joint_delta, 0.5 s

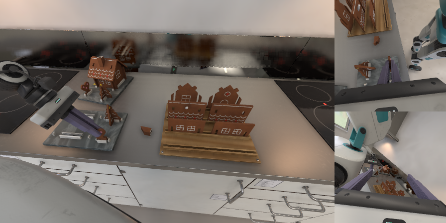R joints 19 50 60 132 -40 88 -21, 234 -238 414, 36 93 -7, 88 -32 35, 128. L joints 44 115 -65 118 -44 55 -83, 308 383 62, 21 -54 -82, -94 -34 -1, 7. Torso joints 389. Base. Head 25 44. Camera 144 35 453, 64 31 -70, 43 -90 0

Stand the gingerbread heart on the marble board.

L494490486496493483492510 B500500500 E500500
